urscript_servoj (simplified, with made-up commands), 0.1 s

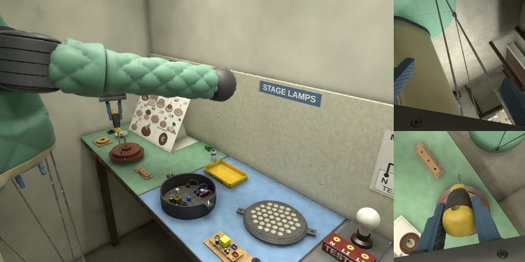R joints 74 32 -88 128 83 -100 52, 502 -20 251, -12 -13 -98, -70 72 -1, 31. L joints -42 33 6 131 71 -85 41, 244 278 -8, -16 -65 -74, 51 -70 50, 110. Torso joints 870. Base. Camera -295 -895 679, 79 46 -41, 50 -87 -2
right: servoj([1.2943, 0.5535, -1.5350, 2.2315, 1.4434, -1.7429, 0.9106])
right: rq_move(182)
left: servoj([-0.7417, 0.5841, 0.1057, 2.2938, 1.2340, -1.4784, 0.7241])
left: rq_move(0)
set_torso([0.870])
set_base([0.000, 0.000, 0.0000])

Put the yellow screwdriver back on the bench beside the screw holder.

right: servoj([1.3413, 0.6228, -1.6065, 2.2982, 1.4803, -1.7426, 0.7957])
right: rq_move(188)
left: servoj([-0.7417, 0.5849, 0.1065, 2.2955, 1.2344, -1.4795, 0.7262])
set_torso([0.869])
set_base([0.000, 0.000, 0.0002])
